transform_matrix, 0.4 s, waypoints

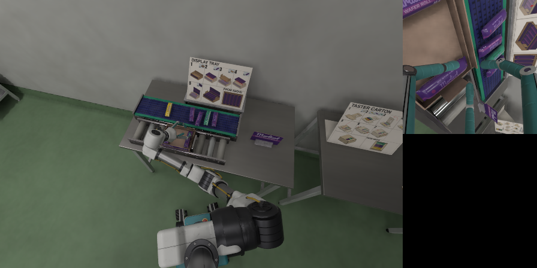R 609 -10 84, 43 -57 -70, 11 -74 67, 44, tips 0 -28 199, 25 14 199, -25 14 200. Base. Head -10 62. Camera 40 -12 1111, 46 -8 -88, -17 -99 0
matrix: 0.898 0.114 0.425 0.609 0.363 -0.736 -0.571 -0.010 0.248 0.667 -0.703 0.084; gripper: 0.044; thumb: 0.000 -0.028 0.199; index: 0.025 0.014 0.199; middle: -0.025 0.014 0.200
base: 0.000 0.000 0.000
head: -0.173 1.083

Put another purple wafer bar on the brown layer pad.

matrix: 0.851 0.094 0.517 0.685 0.267 -0.925 -0.271 -0.151 0.453 0.368 -0.812 0.097; thumb: 0.000 -0.027 0.199
head: -0.172 1.083
